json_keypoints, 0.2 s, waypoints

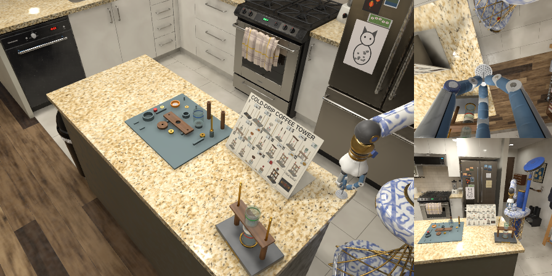R 407 207 239, -1 1 -100, -33 94 1, 7, tips 0 -10 146, 11 6 146, -11 7 146. Base. Camera 604 1076 1163, 26 -68 -68, -94 -35 0
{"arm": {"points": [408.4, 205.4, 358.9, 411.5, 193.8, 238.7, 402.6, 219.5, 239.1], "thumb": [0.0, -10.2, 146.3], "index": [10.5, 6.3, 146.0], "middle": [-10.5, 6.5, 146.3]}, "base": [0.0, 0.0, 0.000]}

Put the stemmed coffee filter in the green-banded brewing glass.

{"arm": {"points": [407.9, 205.7, 359.1, 409.9, 197.5, 239.0, 403.3, 216.4, 239.2], "thumb": [0.0, -4.0, 143.5], "index": [2.6, 2.2, 141.7], "middle": [-2.0, 2.1, 142.3]}, "base": [-2.6, 7.5, -0.016]}
